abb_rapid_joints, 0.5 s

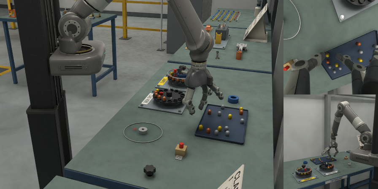R joints 2 40 -21 109 18 41 -93, 561 -156 93, 4 4 -100, 76 65 5, 32, tips 0 -29 176, 30 125 157, 0 26 178, -30 124 157. Torso joints 873. Base. Camera 316 -1314 666, 1 91 -41, 100 -2 0
MoveAbsJ [1.7,40.4,-20.9,108.6,18.2,40.7,-92.6], vmax, fine, tool0;
g_MoveTo 32.4;
Set_thumb [0.0,-29.3,176.0];
Set_index [30.3,124.8,156.8];
Set_middle [0.0,26.5,178.0];
Set_ring [-30.3,124.3,156.9];
Set_torso [872.9];
Set_base [0.0,0.0,0.0];

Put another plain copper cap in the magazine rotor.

MoveAbsJ [7.1,49.2,-21.1,96.7,19.3,44.4,-90.9], vmax, fine, tool0;
g_MoveTo 32.3;
Set_thumb [0.0,-29.8,175.6];
Set_index [30.3,124.0,157.3];
Set_middle [0.0,25.9,178.2];
Set_ring [-30.3,123.8,157.3];
